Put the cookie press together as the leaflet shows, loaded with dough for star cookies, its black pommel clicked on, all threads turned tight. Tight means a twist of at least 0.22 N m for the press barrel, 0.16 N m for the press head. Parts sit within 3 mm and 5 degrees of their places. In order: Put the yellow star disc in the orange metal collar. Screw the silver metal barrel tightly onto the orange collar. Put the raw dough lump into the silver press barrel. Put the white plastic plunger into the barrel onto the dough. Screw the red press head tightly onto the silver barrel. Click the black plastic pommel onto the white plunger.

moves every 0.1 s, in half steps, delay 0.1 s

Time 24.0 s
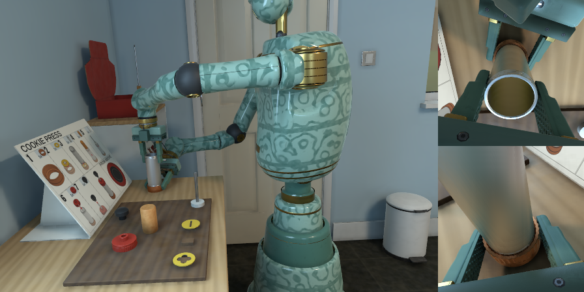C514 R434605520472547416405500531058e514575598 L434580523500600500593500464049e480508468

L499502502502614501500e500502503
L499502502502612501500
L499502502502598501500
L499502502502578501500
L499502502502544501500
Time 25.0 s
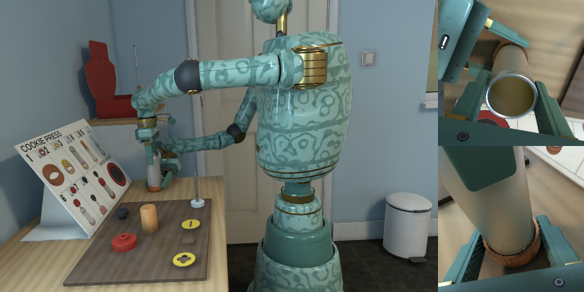C514 R434605520472547416405500531058e514575598 L435580523501600499498499400049e480507470

hold
L500498500502500501500
L502498501502484501500
L502498501500454500500
L500500500498422499500
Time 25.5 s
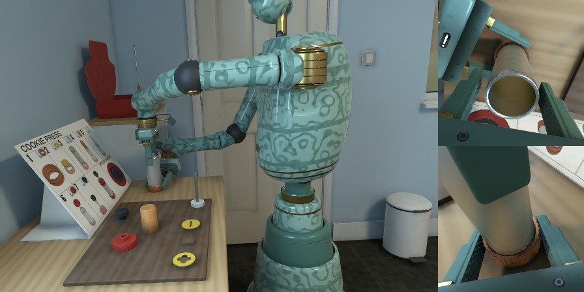C514 R434605520472547416405500531058e514575598 L434581523500600500503500400063e480507469

L501500498498398499500
L501500498498386499500
L501500498498382499500
L500500500500382500500
L502498501500382500500
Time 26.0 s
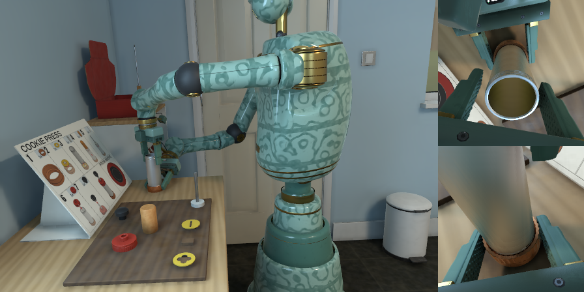C514 R434605520472547416405500531058e514575598 L434581523501600499581499442063e480508469

L501498498498382499500e501516493
L501500498498382499500
L501502498498382499500
L502498501500382500500
L502498501500382500500
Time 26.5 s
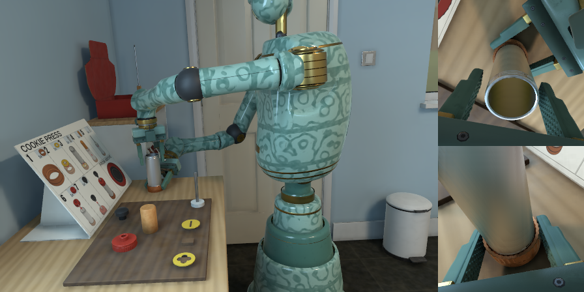C514 R434605520472547416405500531058e514575598 L434581523501600500589499547063e480512468

L503500500498384499500
L500500500498382499500
L500500500498380499500
L500500500498390499500
L500500500498410499500
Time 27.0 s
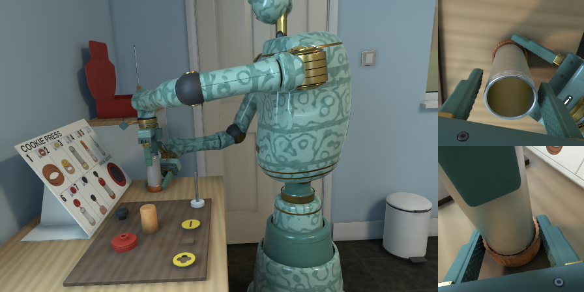C514 R434605520472547416405500531058e514575598 L434581523500600501497499600063e480515467

L500500500498440499481
L503500500500472500500
hold
L502498501500500500491
L502498501500518500490
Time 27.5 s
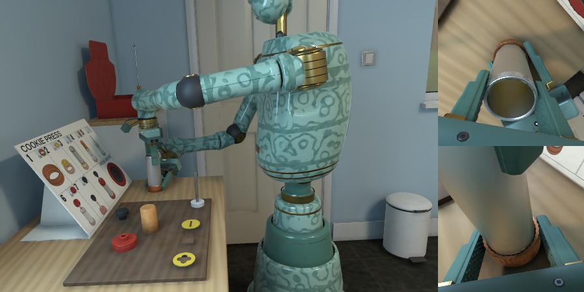C514 R434605520472547416405500531058e514575598 L434581523500600500452500588050e481516466

L502498501502548501490
L502498501502578501500e500498500
L502498501502600501500
L502498501502614501500
L502498501502618501500
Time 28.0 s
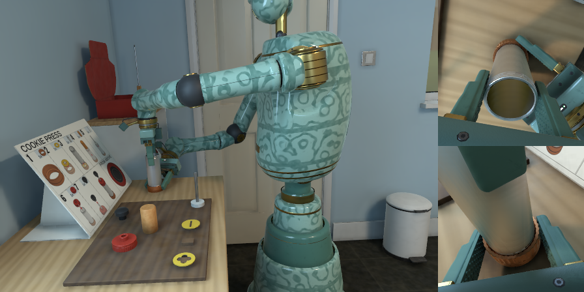C514 R434605520472547416405500531058e514575598 L434581523500600500492500600050e480515467

L500498500503618503500
L500498500504618501500
L500498500503618500500
L502498501502618501500
L502498501502618501500
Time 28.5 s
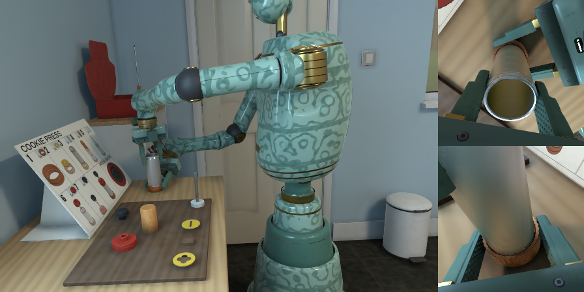C514 R434605520472547416405500531058e513575598 L434581523500600500585500552050e480511468

L500498500502618501500
L500498500502618501500
L500498500502618501500
L500498500502618501500
L499498502502618501500
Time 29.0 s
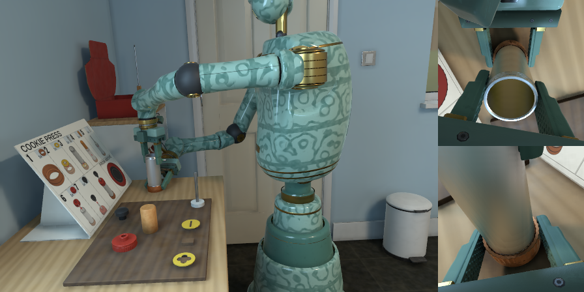C514 R434605520472547416405500531058e514575598 L435581523501600500578499438050e480508469

L499498502502608501500
L499498502502590501500
L499498502502562501500
L499498502502528501500
hold
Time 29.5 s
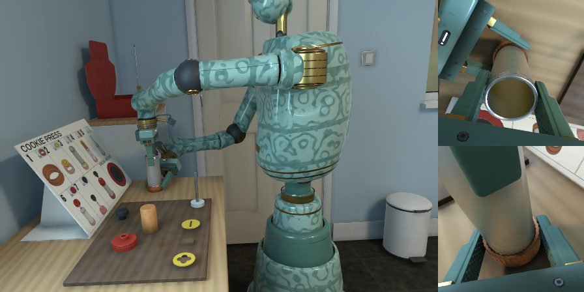C514 R433605520472547416405500531058e514575598 L435581523501600499502499400050e480506470

hold
L499498502502500501513
hold
hold
hold
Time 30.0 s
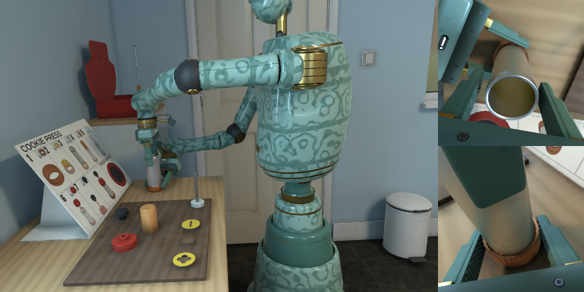C514 R433605520472547416405500531058e514575598 L434581523501600499498499400062e480506470

L501500498502494501500
L503498500500468500500
L502498501500438500500
L500500500498410499500e502514494
L501500498498390499500
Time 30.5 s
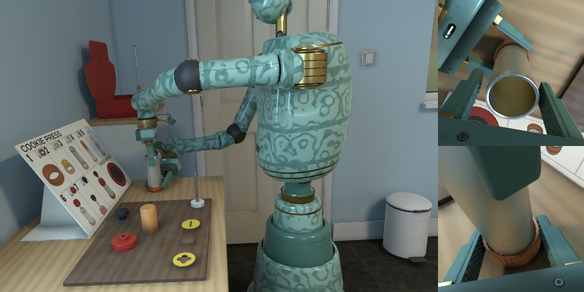C514 R434605520472547416405500531058e514575598 L434581523500600500521500402063e480507470

L501500498498384499500
L500498500500382500500
L500500500500382500500
L501500498498380499500
L503500500498382499500
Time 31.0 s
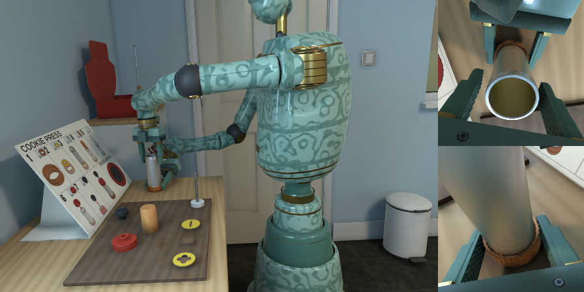C514 R434605520472547416405500531058e514575598 L434581523500600500596500472063e480510468

L503500500498384499500
L502500501500382500500
L500498500500382500500
L500498500498382499500
L500500500498382499500e503520500
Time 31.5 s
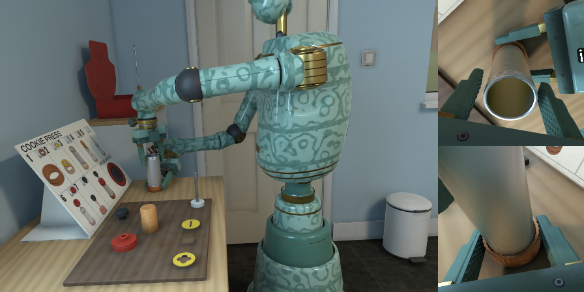C514 R434605520472547416405500531058e514575598 L434581523500600501569500573063e480512467

L502500501498382499500
L503500500498384499500
L501500498498400499500
L501500498498422499482
L500498500500456500500
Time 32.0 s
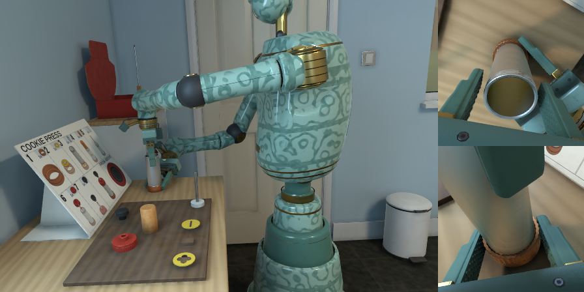C514 R434605520472547416405500531058e514575598 L435581523500600500478500598063e481516467

L500498500500486500500
L500498500500498500492
L500498500500506500500
L500498500502532501500
L500498500502562501500
